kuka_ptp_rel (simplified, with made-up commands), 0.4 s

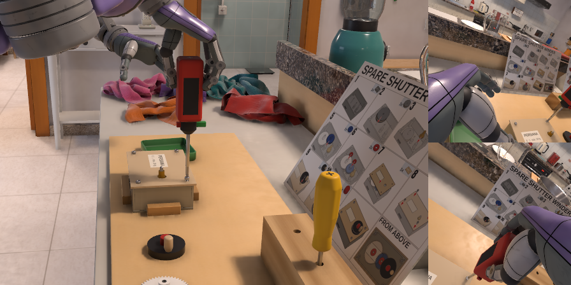R joints 137 31 -86 105 -108 87 -107, 547 -43 248, -2 1 -100, 100 1 -2, 35, tips 16 20 124, 22 71 126, 4 71 125, -12 71 122. L joints 40 77 -4 114 113 -42 32, 493 231 199, 0 -84 -54, -100 0 -1, 85, tips 15 3 125, 21 -97 125, 4 -97 126, -13 -97 122. Torso joints 355. Base. Camera 414 -905 445, 19 92 -33, 98 -19 3

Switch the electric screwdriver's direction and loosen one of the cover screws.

R: PTP_REL {A1 0.12, A2 0.01, A3 0.09, A4 0.15, A5 0.13, A6 0.16, A7 0.10}
R: GRIP(20.5)
L: PTP_REL {A1 -0.10, A2 0.03, A3 0.08, A4 0.02, A5 0.03, A6 0.03, A7 -0.02}
L: GRIP(84.6)
